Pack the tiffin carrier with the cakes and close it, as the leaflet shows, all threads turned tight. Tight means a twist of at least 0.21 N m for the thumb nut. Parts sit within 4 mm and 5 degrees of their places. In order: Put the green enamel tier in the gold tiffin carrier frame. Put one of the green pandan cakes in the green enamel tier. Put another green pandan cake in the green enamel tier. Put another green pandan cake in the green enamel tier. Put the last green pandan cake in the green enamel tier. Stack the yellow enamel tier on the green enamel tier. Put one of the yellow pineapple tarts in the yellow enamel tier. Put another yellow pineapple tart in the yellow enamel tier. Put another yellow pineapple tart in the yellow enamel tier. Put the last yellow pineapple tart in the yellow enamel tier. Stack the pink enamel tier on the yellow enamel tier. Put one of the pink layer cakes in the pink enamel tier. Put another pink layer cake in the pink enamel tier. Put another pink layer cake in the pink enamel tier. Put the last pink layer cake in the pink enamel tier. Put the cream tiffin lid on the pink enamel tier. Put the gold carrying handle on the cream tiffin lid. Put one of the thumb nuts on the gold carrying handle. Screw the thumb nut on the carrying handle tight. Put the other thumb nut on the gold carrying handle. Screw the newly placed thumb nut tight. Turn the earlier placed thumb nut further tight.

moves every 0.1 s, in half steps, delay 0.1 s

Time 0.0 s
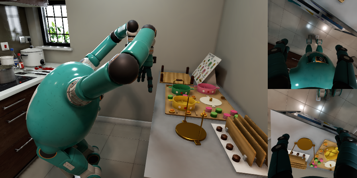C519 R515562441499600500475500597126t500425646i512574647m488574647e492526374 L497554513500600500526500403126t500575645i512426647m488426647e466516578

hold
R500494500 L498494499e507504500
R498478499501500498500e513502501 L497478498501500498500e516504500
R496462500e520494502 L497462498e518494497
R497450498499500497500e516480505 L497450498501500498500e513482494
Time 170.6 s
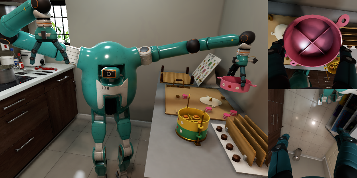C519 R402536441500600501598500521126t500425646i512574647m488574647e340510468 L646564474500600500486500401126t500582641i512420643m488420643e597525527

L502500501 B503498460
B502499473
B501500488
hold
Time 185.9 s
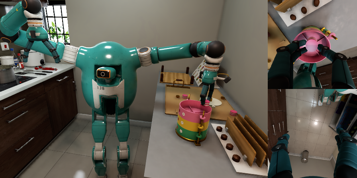C519 R390537448500600501600500508126t500425646i512574647m488574647e333510483 L584574427500600500441500419027t500522645i512476646m488480646e594526501

hold
hold
L500520500
L501540498
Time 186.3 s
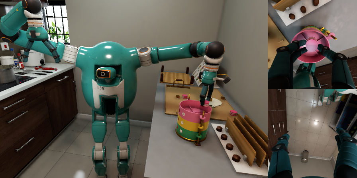C519 R390536448500600501600500508126t500425646i512574647m488574647e333510483 L584575427499600500441499419027t500522645i512476646m488480646e594526501

L501550498501500498500
L500548500
L499540502
L499526502
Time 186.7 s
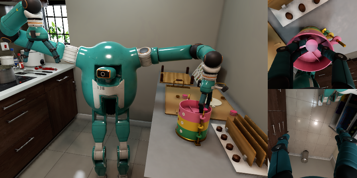C519 R390536448500600501600500508126t500425646i512574647m488574647e333510483 L584585427500600500441500419027t500522645i512476646m488480646e595529500

L500516500
L501512498
hold
L500502500
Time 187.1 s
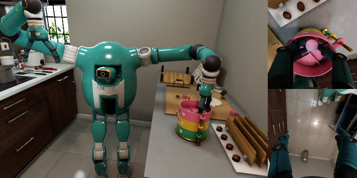C519 R390536448500600501600500508126t500425646i512574647m488574647e333510483 L585589427500600500441500419027t500522645i512476646m488480646e595530501

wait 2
Lt500498499i500503499m500502499
Lt500501500i500501500m500501500
Lt500502500i500498500m500498500
Lt500502500i500497500m500497500
